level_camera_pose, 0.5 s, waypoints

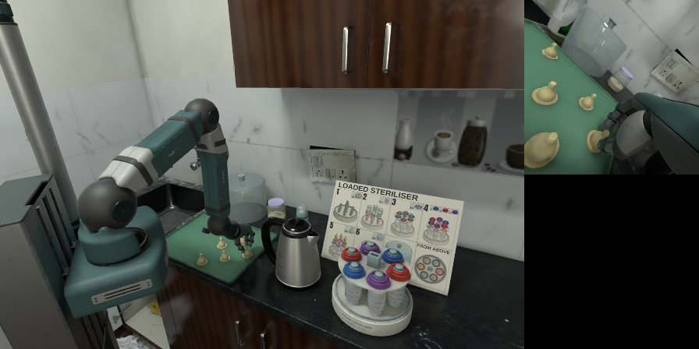R -112 702 977, 8 99 13, 53 -15 83, 21, tips 15 29 125, 24 65 125, 6 65 125. Base. Camera 752, -3 38 92, 100 7 0
R472675494508599513553485583021t500500500i500500500m500500500 B500500500

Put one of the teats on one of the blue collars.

R472678494508599513553485583014t500506500i500495500m500495500
